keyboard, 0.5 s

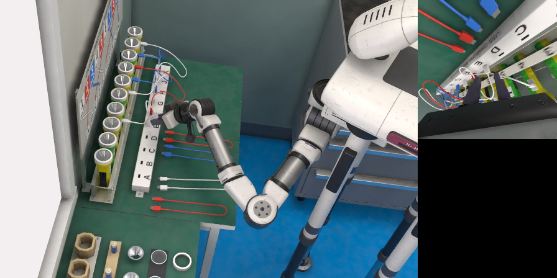R -3 1417 1313, -59 70 39, -62 -9 -78, 30. Base. Camera 2285, 9 75 66, 99 -12 0

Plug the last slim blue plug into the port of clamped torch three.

> d28 r23 s18 k35 e33 j15 x11
